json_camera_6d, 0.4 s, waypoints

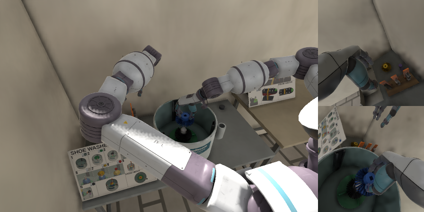R 152 53 1032, 4 73 69, -87 -31 37, 40, tips 21 26 153, 33 87 154, 9 87 155. L -152 -61 990, 2 75 66, 97 -18 18, 62, tips 22 -16 154, 34 -99 155, 9 -99 155. Base. Camera 1021, -3 -74 -67
{"right": {"position": [0.152, 0.053, 1.032], "rotation": [-0.484, 0.613, -0.625, -0.874, -0.310, 0.374], "gripper": 0.040, "thumb": [0.021, 0.026, 0.153], "index": [0.033, 0.087, 0.154], "middle": [0.009, 0.087, 0.155]}, "left": {"position": [-0.152, -0.061, 0.990], "rotation": [-0.253, -0.636, 0.729, 0.967, -0.183, 0.176], "gripper": 0.062, "thumb": [0.022, -0.016, 0.154], "index": [0.034, -0.099, 0.155], "middle": [0.009, -0.099, 0.155]}, "base": [0.000, 0.000, 0.000]}

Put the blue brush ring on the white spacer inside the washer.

{"right": {"position": [0.152, 0.068, 1.045], "rotation": [-0.484, 0.613, -0.624, -0.874, -0.310, 0.374], "gripper": 0.025, "thumb": [0.022, 0.044, 0.150], "index": [0.032, 0.080, 0.153], "middle": [0.009, 0.078, 0.152]}, "left": {"position": [-0.152, -0.061, 0.990], "rotation": [-0.253, -0.636, 0.729, 0.967, -0.183, 0.176], "gripper": 0.062, "thumb": [0.022, -0.017, 0.154], "index": [0.034, -0.099, 0.155], "middle": [0.009, -0.099, 0.154]}, "base": [0.000, 0.000, 0.000]}
